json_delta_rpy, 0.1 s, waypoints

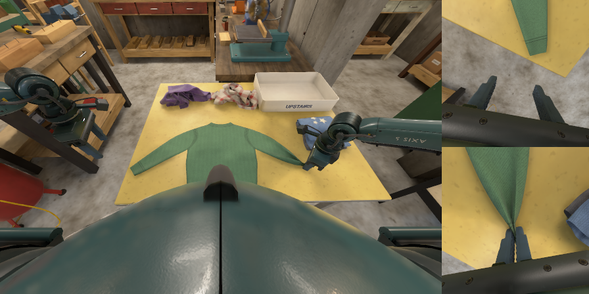R 369 -320 832, 0 -1 -100, 82 -57 0, 5. L 385 386 937, 0 0 -100, -97 -24 0, 65. Base. Head 0 54. Camera 102 0 1325, 58 0 -81, 0 -100 0

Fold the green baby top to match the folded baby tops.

{"right": {"position": {"x": 2.0, "y": 3.0, "z": 13.0}, "rotation": {"roll": 0.0, "pitch": 0.1, "yaw": 0.1}, "grip": 0.04}, "left": {"position": {"x": 0.3, "y": -0.2, "z": 0.0}}, "base": {"forward": -0.2, "left": 0.0, "turn_left": 0.0}, "head": {"pan": 0.0, "tilt": -0.8}}
